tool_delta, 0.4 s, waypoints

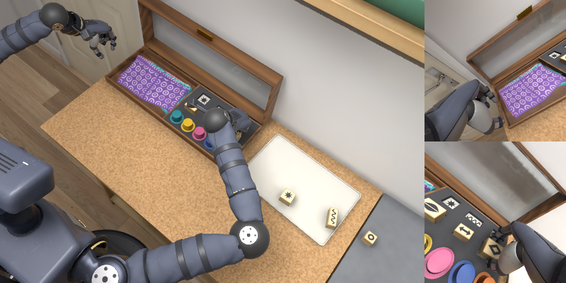R 82 1020 636, 0 100 0, 63 0 78, 31, tips 16 24 124, 24 69 126, 6 69 125, -10 43 56, -22 42 51. L -326 913 874, 7 100 -5, -64 0 -77, 19, tips 15 -23 124, 15 -70 126, 6 -43 74, -10 -41 66, -21 -39 60. Base. Camera 1081, 2 86 51, 100 -2 0

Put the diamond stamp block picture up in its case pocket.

R500500507500500500486t502519495i499488497m500493498r500500500l500500500 L500500500500500500499t500499500i500500500m500500500r500500500l500500500 B500500500
